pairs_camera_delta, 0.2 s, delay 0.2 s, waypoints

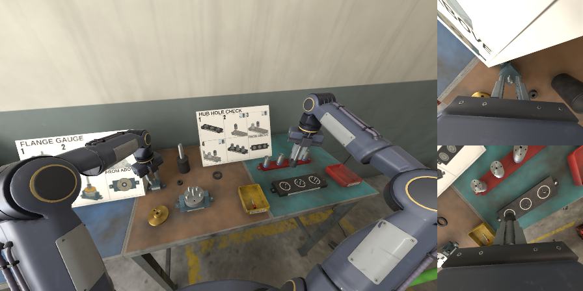R 325 42 607, 0 80 60, 96 17 -23, 15. L -294 155 665, 0 80 60, 57 -49 66, 22. Base. Camera 584, 0 -80 -60

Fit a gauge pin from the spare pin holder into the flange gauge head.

R: position x=+0 y=+0 z=-1 rotation rx=+0.1 ry=-0.4 rz=+0.0 grip=-15 | L: position x=+0 y=+0 z=-1 rotation rx=+0.2 ry=+0.1 rz=+0.2 grip=-22 | base forward=+1 left=+0 turn_left=+0.0
